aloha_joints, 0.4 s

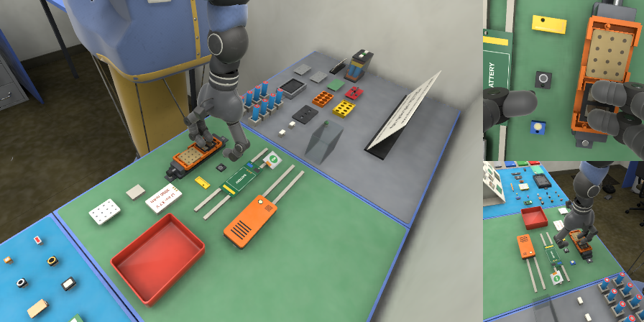R joints 119 29 -119 135 -71 8 -4, 539 -142 851, 3 -12 -99, -97 -24 0, 48, tips 0 -36 159, 15 35 160, -15 35 160. Torso joints 559. Camera 908 -417 1325, -47 47 -75, 64 76 8
[2.071, 0.514, -2.069, 2.357, -1.237, 0.139, -0.063, 0.32, 0.000, -0.036, 0.159, 0.015, 0.035, 0.160, -0.015, 0.035, 0.160, 0.559]

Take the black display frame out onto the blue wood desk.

[2.070, 0.464, -2.064, 2.438, -1.271, 0.124, 0.020, 0.32, 0.000, -0.037, 0.159, 0.015, 0.035, 0.160, -0.015, 0.035, 0.160, 0.558]
